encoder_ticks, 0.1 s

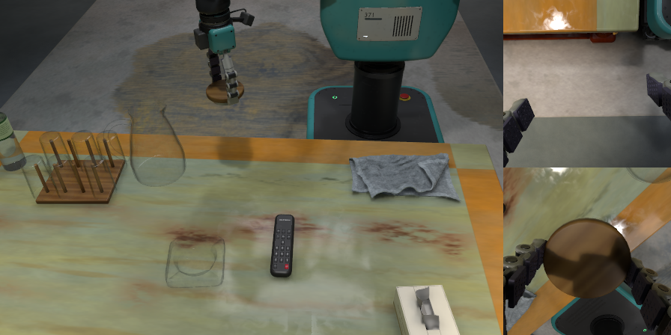R joints 25 44 137 1 90 34, 543 -416 258, -1 1 -100, -86 -51 0, 86. L joints 27 40 140 15 94 -107, 521 358 273, 5 -26 -96, -99 -17 0, 116. Torso joints 9. Camera 1517 -211 845, -76 -12 -64, -11 99 -7
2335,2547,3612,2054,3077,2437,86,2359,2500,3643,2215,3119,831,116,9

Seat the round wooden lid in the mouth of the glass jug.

2412,2582,3546,2050,3074,2361,70,2358,2499,3643,2215,3119,831,116,9
